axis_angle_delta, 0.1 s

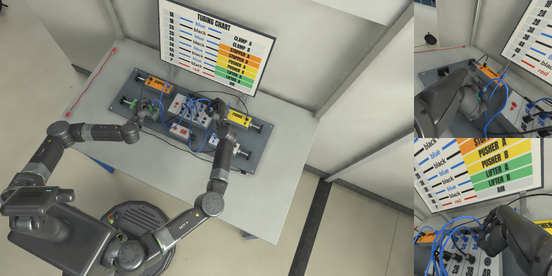R 752 -175 913, 17 84 -52, 98 -18 5, 2, tips 18 34 106, 19 57 108, 7 45 62, -10 44 55, -22 42 51. L 645 60 907, 71 -38 -60, -50 -86 -5, 2, tips 18 -34 106, 19 -57 107, 7 -45 62, -10 -43 56, -22 -42 50. Base. Camera 184 -425 2094, 33 15 -93, 42 -91 0

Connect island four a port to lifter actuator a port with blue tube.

right position: 0.0 0.0 -0.4; rotation: -0.30 -0.95 0.01 0.3; gripper: 0.0; thumb: 0.1 0.7 -0.3; index: 0.1 -0.6 -0.3; middle: 0.0 0.0 0.0; ring: 0.0 0.0 0.0; little: 0.0 0.0 0.0
left position: 0.0 0.0 -0.4; gripper: 0.0; thumb: 0.1 -0.7 -0.3; index: 0.2 0.7 -0.4; middle: 0.0 0.0 0.0; ring: 0.0 0.0 0.0; little: 0.0 0.0 0.0
base: 0.0 0.0 0.0
